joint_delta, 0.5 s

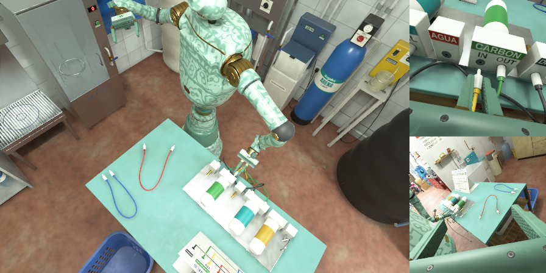R joints -9 57 36 126 -80 88 -51, 331 -286 435, 33 89 -31, 86 -41 -29, 110. L joints 0 83 -100 105 -43 -87 6, 130 508 38, 79 20 -57, 25 -97 0, 14. Torso joints 501. Base. Camera 636 741 1186, -36 -38 -85, -82 56 9

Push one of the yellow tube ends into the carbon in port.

L500500500500500501500486 B500500500
